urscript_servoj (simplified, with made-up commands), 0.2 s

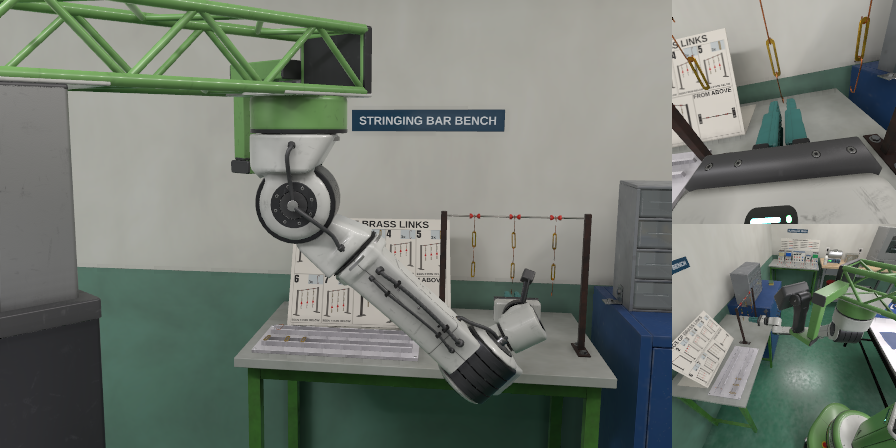R joints 49 46 -89 79 17 10 -150, 1034 59 941, 80 60 2, 60 -80 0, 10. Torso joints 428. Base. Camera -325 -743 1337, 69 71 -14, 71 -70 0
servoj([0.8578, 0.8110, -1.5603, 1.3752, 0.2997, 0.1668, -2.6267])
rq_move(227)
set_torso([0.428])
set_base([0.000, 0.000, 0.0000])

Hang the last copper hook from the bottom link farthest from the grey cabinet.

servoj([0.8913, 0.8039, -1.5789, 1.4072, 0.2866, 0.1583, -2.6214])
rq_move(213)
set_base([0.000, 0.000, 0.0002])
